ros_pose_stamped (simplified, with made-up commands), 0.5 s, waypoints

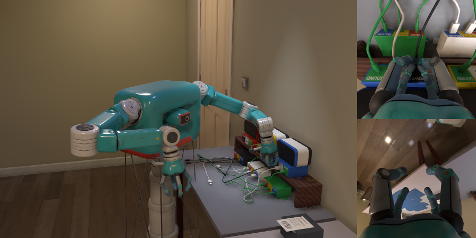R 348 -332 214, 16 2 -99, 62 78 12, 55, tips 0 -34 123, 34 0 123, 0 34 123, -34 0 123. L 470 290 130, 13 16 -98, -99 -8 -14, 5, tips 0 6 120, 8 0 121, 0 -12 123, -12 0 123. Base. Camera 1029 -1261 816, -56 78 -27, 81 58 -1
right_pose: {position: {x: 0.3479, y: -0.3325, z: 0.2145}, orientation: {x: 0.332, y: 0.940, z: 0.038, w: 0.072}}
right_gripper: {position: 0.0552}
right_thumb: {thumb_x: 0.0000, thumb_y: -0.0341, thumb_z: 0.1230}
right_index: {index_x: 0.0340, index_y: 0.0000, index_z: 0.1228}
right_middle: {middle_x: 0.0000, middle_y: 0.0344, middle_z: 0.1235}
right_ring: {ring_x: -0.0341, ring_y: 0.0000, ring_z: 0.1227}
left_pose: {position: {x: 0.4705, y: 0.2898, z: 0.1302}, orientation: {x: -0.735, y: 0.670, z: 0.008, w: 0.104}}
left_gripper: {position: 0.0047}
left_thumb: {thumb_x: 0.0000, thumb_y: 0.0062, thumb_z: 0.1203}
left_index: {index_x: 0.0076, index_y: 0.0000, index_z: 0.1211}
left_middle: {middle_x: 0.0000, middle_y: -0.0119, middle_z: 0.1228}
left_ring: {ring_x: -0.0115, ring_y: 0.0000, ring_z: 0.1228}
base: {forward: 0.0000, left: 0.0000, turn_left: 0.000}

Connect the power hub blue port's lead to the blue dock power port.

right_pose: {position: {x: 0.3477, y: -0.3321, z: 0.2148}, orientation: {x: 0.332, y: 0.940, z: 0.037, w: 0.072}}
right_thumb: {thumb_x: 0.0000, thumb_y: -0.0350, thumb_z: 0.1229}
right_index: {index_x: 0.0337, index_y: 0.0000, index_z: 0.1227}
right_middle: {middle_x: 0.0000, middle_y: 0.0347, middle_z: 0.1234}
right_ring: {ring_x: -0.0344, ring_y: 0.0000, ring_z: 0.1227}
left_pose: {position: {x: 0.4819, y: 0.3034, z: 0.1353}, orientation: {x: -0.735, y: 0.669, z: 0.007, w: 0.116}}
left_gripper: {position: 0.0000}
left_thumb: {thumb_x: 0.0000, thumb_y: -0.0147, thumb_z: 0.1034}
left_index: {index_x: -0.0243, index_y: 0.0000, index_z: 0.0922}
left_middle: {middle_x: 0.0000, middle_y: 0.0240, middle_z: 0.0916}
left_ring: {ring_x: 0.0244, ring_y: 0.0000, ring_z: 0.0907}
